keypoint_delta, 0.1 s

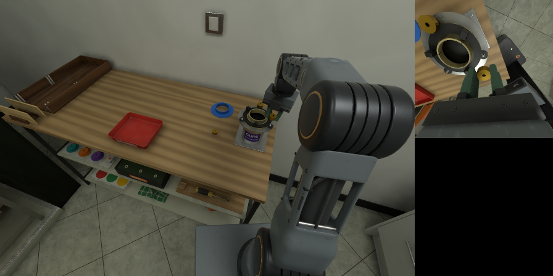R 245 460 499, 1 100 2, 83 0 -56, 25. Base. Head -2 50. Camera 661, 0 77 64, 100 0 0

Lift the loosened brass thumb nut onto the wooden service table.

R479485467517500504481500496 B500500500 E501500
